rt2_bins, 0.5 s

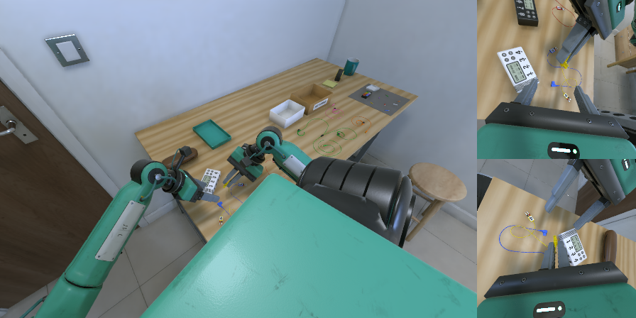R 375 -334 90, 34 55 -76, 86 15 49, 7. L 398 -263 92, -32 -56 -76, -95 21 25, 76. Camera 103 -63 641, 42 -51 -75, -77 -64 0

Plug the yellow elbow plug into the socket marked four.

0 139 118 125 112 160 63 254 142 133 120 133 102 193 78
